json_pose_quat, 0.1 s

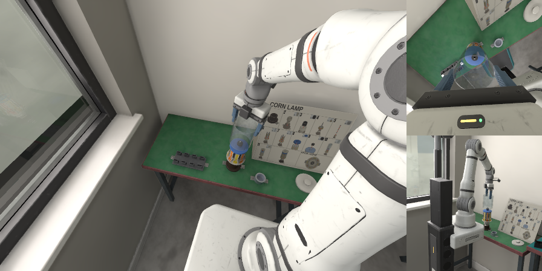R 434 145 1067, 0 1 -100, -43 -90 -1, 89. Base. Camera -5 172 1547, 58 18 -80, 30 -95 0
{"arm": {"position": [0.434, 0.145, 1.067], "rotation": [0.004, -0.975, 0.221, 0.000], "gripper": 0.089}, "base": [0.000, 0.000, 0.000]}

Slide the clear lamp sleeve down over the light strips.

{"arm": {"position": [0.434, 0.145, 1.050], "rotation": [0.003, -0.975, 0.222, 0.001], "gripper": 0.088}}
